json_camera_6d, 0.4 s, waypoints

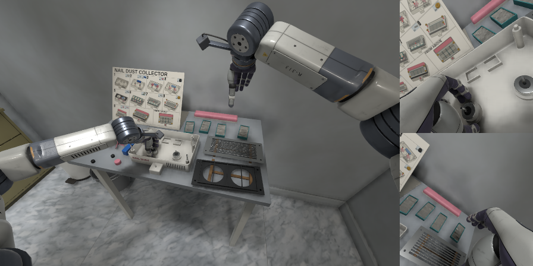R 111 -129 520, 0 76 65, 23 -63 74, 96, tips 15 -12 123, 21 106 124, 4 106 125, -13 107 122, -28 104 102. L -213 75 699, 0 77 64, -10 64 -76, 46, tips 15 -17 125, 24 -77 125, 6 -78 126, -10 -41 60, -22 -40 55. Base. Head 13 40. Camera 540, 0 -76 -65
{"right": {"position": [0.111, -0.129, 0.520], "rotation": [-0.974, -0.148, 0.174, 0.228, -0.631, 0.742], "gripper": 0.096, "thumb": [0.015, -0.012, 0.123], "index": [0.021, 0.106, 0.124], "middle": [0.004, 0.106, 0.125], "ring": [-0.013, 0.107, 0.122], "little": [-0.028, 0.104, 0.102]}, "left": {"position": [-0.213, 0.075, 0.699], "rotation": [0.995, 0.062, -0.075, -0.097, 0.639, -0.763], "gripper": 0.046, "thumb": [0.015, -0.017, 0.125], "index": [0.024, -0.077, 0.125], "middle": [0.006, -0.078, 0.126], "ring": [-0.010, -0.041, 0.060], "little": [-0.022, -0.040, 0.055]}, "base": [0.000, 0.000, 0.000], "head": [0.230, 0.705]}

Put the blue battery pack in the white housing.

{"right": {"position": [0.111, -0.129, 0.520], "rotation": [-0.974, -0.148, 0.174, 0.228, -0.631, 0.742], "gripper": 0.096, "thumb": [0.015, -0.012, 0.123], "index": [0.021, 0.106, 0.124], "middle": [0.004, 0.106, 0.125], "ring": [-0.013, 0.107, 0.122], "little": [-0.028, 0.104, 0.102]}, "left": {"position": [-0.213, 0.067, 0.693], "rotation": [0.995, 0.062, -0.075, -0.097, 0.640, -0.763], "gripper": 0.045, "thumb": [0.015, -0.017, 0.125], "index": [0.024, -0.077, 0.125], "middle": [0.006, -0.077, 0.125], "ring": [-0.010, -0.042, 0.064], "little": [-0.021, -0.039, 0.060]}, "base": [0.000, 0.000, 0.000], "head": [0.230, 0.705]}
